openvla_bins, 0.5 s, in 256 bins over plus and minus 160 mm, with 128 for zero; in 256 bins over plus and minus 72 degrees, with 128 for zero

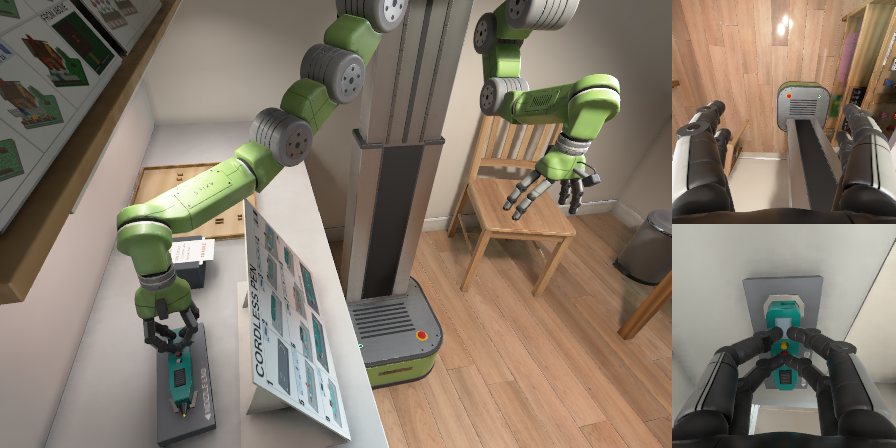R -315 229 745, -1 86 50, 94 -17 30, 3, tips 18 -8 145, 18 11 145, -18 6 146, -18 -6 146. L 473 -38 871, -5 77 63, -97 10 -20, 126, tips 18 74 147, 18 -74 147, -18 -74 147, -18 74 147. Base. Camera 734, 5 -77 -63

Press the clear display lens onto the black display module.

128 123 125 128 128 128 12 128 123 130 128 133 130 128 138 131 128 118 131 128 128 128 128 128 128 255 128 128 128 128 128 128 128 128 128 128 128 128 128 128 128
